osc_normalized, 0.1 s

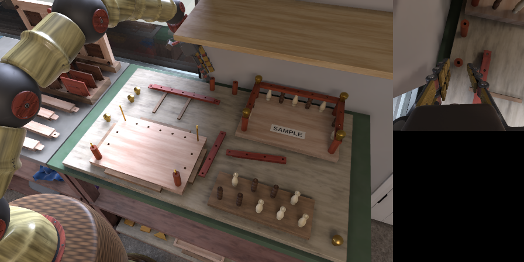R 784 -352 915, 0 -41 -91, -100 0 0, 38. Camera -93 -439 1623, 62 11 -77, 11 -99 -5

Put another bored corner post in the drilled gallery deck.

[-0.005, -0.018, -0.038, 0.000, 0.000, 0.000, 0.42]
